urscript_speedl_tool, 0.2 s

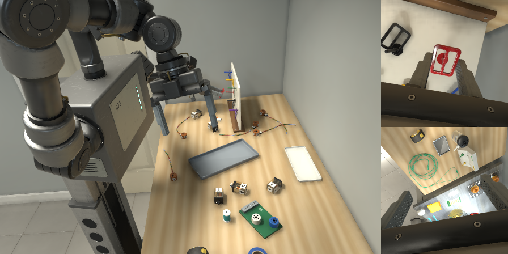R -45 361 542, 16 94 -30, 96 -21 -17, 110. L 83 757 1443, 90 44 0, 1 0 100, 39. Base. Camera 879, -6 56 83, 99 11 0

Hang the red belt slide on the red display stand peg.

speedl(in_tool([0.000, 0.000, 0.000, 0.00, 0.00, 0.00]), a=5) # right
rq_move(0) # right
speedl(in_tool([-0.012, 0.033, 0.043, 0.00, 0.00, 0.00]), a=5) # left
rq_move(255) # left
set_base([0.000, 0.000, 0.00])
